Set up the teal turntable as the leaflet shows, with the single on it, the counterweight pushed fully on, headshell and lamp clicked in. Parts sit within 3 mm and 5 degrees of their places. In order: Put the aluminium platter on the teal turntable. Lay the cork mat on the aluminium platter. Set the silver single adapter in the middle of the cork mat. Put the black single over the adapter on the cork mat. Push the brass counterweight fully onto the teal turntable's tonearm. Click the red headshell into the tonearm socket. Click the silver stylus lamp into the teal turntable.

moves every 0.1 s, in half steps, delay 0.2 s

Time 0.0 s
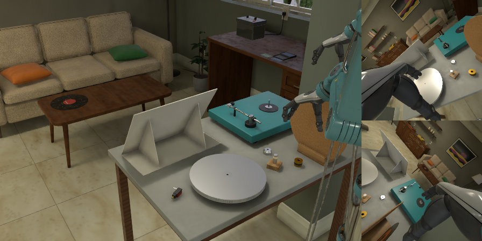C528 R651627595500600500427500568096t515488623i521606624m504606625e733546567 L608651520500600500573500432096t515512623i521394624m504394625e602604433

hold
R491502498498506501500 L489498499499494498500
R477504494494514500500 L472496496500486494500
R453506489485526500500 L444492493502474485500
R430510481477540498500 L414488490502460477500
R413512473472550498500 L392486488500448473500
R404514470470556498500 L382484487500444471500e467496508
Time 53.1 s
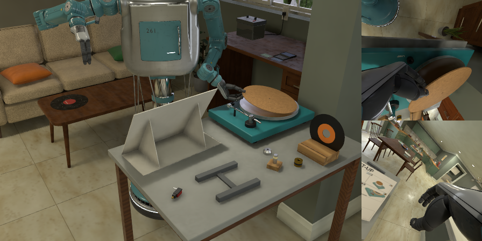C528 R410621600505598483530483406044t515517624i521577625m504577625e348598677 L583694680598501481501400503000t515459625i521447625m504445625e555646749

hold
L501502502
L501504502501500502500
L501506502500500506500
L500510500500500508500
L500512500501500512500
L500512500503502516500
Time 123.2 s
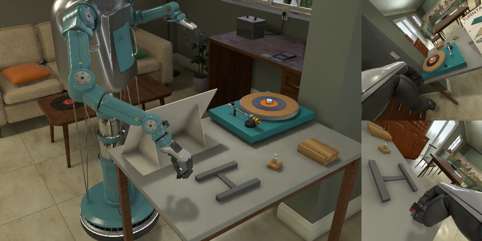C528 R508705524505600507586500449011t516531624i522558625m504558626e419626546 L521648749516598493412518544049t515485624i521421625m504422625e428623791

B544535526
B548538528
B551540530
B552541531
B551540530
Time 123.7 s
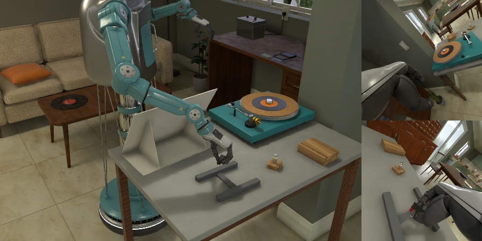C528 R548705548504600508591500458011t516531624i522558625m504558626e455626560 L540649773516598494408518535049t515485624i521421625m504422625e442623804

B549539529
B546536527
B542533525
B536528521
B530523517
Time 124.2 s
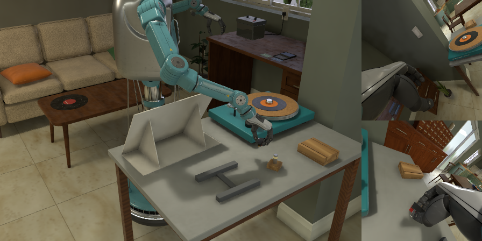C528 R595705583503600508595500469011t516531624i522558625m504558626e505626586 L559649805517598496404517524049t515485624i521421625m504422625e460623827

R498500499 B522517513
B514510509
hold
hold
hold
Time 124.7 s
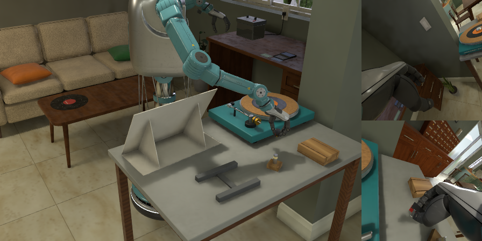C528 R611705598502600508596500473011t516531624i522558625m504558626e520626596 L565649818517598496403517520049t515485624i521421625m504422625e465623835

hold
hold
hold
hold
hold
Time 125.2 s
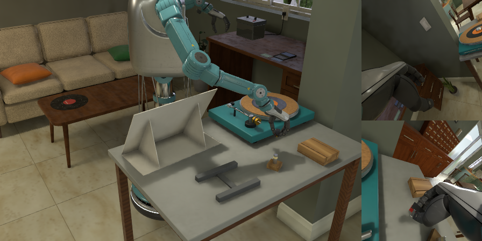C528 R610705597502600508596500473011t516531624i522558625m504558626e520626596 L565649817517598497404517520049t515485624i521421625m504422625e465623834

hold
R499484502500496500500t503520493i498488495m500492496
R494466508500492500500
R483444522500484500500
R474434539500478500500
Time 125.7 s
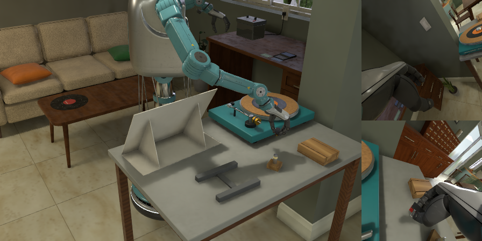C528 R610701598502600508597500476011t516531624i521558625m504557625e519624594 L565649817517598497404517520049t515485624i521421625m504422625e465623834

R459438558500474500500
R447452576501474502500
R440470588501474502500
R438482593502476501500
R436490594502478501500
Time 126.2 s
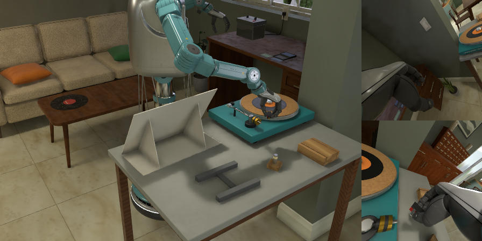C528 R600688611501600508600500495011t517532624i521558625m504557625e512616586 L565649817517598497404517520049t515485624i521421625m504422625e465623834

R436494594502478499500
R434498594500478500500
R434498596501480502500t501520493
R436498596501480502500
R436500594501480502500
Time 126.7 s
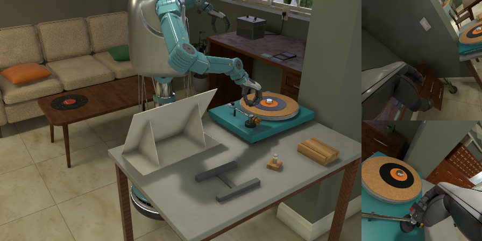C528 R583686636499600508599499515011t517532624i521558625m504557625e506614584 L565649817517598497404517520049t515485624i521421625m504422625e465623834

R436502594502478499500
R438506593502476499500e500538521
R438520589501474502500e502544527
R443534583501474502500e501548531
R453552568500474500500
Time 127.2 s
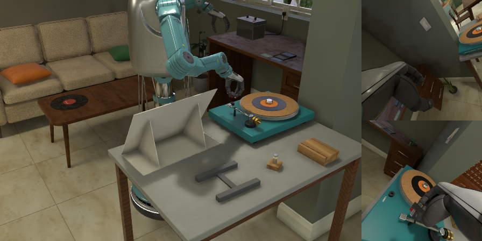C528 R566687661498600508594499534011t516532624i521558625m504557625e505623588 L565649817517598497404517520049t515485624i521421625m504422625e465623834

R466564549500476500500
R479560529500480500500
R490544515500488500500t500520493
R495522506502494499500
R498508501
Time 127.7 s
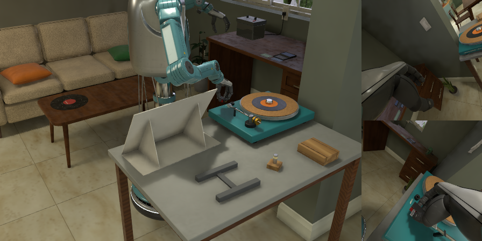C528 R557701675496600507585500553011t516532624i521558625m504557625e504634596 L565649817517598497404517520049t515485624i521421625m504422625e465623834

hold
hold
R503500497500496500500
R506500492499492498500
R507502488499490498500
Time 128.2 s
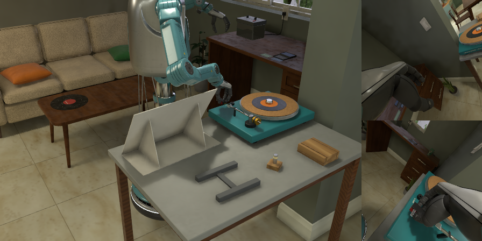C528 R556703675496600508584499555011t516532624i521558625m504557625e504635597 L565649817517598497404517520049t515485624i521421625m504422625e465623834

R508502485501488498500
R509502487501490498500
R507500488
R506500492
R506500492
